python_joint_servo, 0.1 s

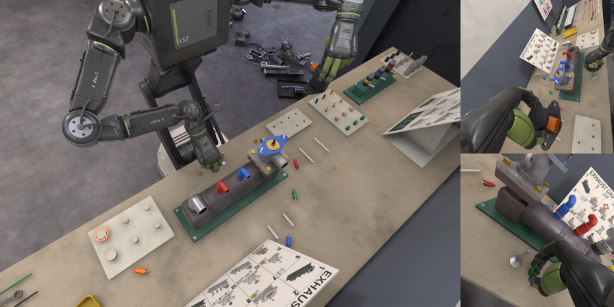R joints 58 46 -94 126 19 -79 89, 395 -134 28, 0 0 -100, 100 0 0, 15, tips 15 32 124, 23 62 125, 7 62 125, -10 42 57, -22 42 52. L joints 78 59 -49 109 91 -84 4, 462 225 334, 0 1 -100, -71 70 0, 45, tips 16 -15 124, 24 -75 125, 7 -75 125, -10 -43 56, -22 -42 51. Torso joints 443. Base. Camera 769 -378 821, -40 35 -85, 58 81 6
right.servo_j([1.009, 0.806, -1.635, 2.197, 0.325, -1.385, 1.552])
right.gripper.move(0.015)
right.move_thumb(0.015, 0.032, 0.124)
right.move_index(0.023, 0.062, 0.125)
right.move_middle(0.007, 0.062, 0.125)
right.move_ring(-0.010, 0.042, 0.057)
right.move_little(-0.022, 0.042, 0.052)
left.servo_j([1.366, 1.029, -0.858, 1.903, 1.595, -1.469, 0.063])
left.gripper.move(0.045)
left.move_thumb(0.016, -0.015, 0.124)
left.move_index(0.024, -0.075, 0.125)
left.move_middle(0.007, -0.075, 0.125)
left.move_ring(-0.010, -0.043, 0.056)
left.move_little(-0.022, -0.042, 0.051)
torso.move(0.443)
base.move(0.000, 0.000, 0.000)

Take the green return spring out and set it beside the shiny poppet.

right.servo_j([1.002, 0.804, -1.637, 2.191, 0.316, -1.379, 1.553])
right.gripper.move(0.013)
right.move_ring(-0.011, 0.043, 0.057)
right.move_little(-0.021, 0.041, 0.053)
left.servo_j([1.369, 1.028, -0.857, 1.902, 1.596, -1.472, 0.064])
left.gripper.move(0.030)
left.move_thumb(0.018, -0.043, 0.118)
left.move_index(0.023, -0.062, 0.122)
left.move_middle(0.006, -0.062, 0.121)
left.move_little(-0.021, -0.042, 0.051)
